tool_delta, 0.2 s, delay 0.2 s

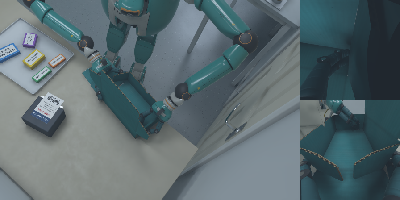R 28 1085 563, 62 34 -71, -74 -3 -67, 126, tips 0 -91 135, 12 86 138, -12 85 140. L 152 1076 376, -60 65 -47, 68 11 -72, 13, tips 0 21 147, 12 -7 147, -12 -12 144. Base. Camera 1963, 15 89 42, 99 -17 0

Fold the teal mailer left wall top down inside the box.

R499501500500500500500t500504502i500497501m500497501 L500500500500500500502t500498500i500491499m500500500
